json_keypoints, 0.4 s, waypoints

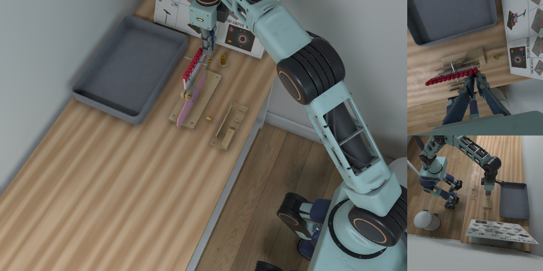R 573 -280 986, 0 0 -100, 2 -100 0, 7. Base. Camera 262 346 1825, 22 -39 -89, -90 -44 -3
{"arm": {"points": [572.9, -280.4, 1105.9, 573.1, -266.8, 985.9, 573.6, -294.2, 985.9]}, "base": [0.0, 0.0, 0.000]}

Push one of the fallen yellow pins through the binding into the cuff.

{"arm": {"points": [573.3, -280.6, 1106.4, 572.8, -259.9, 986.3, 573.8, -302.3, 986.5]}, "base": [0.1, -0.1, 0.000]}
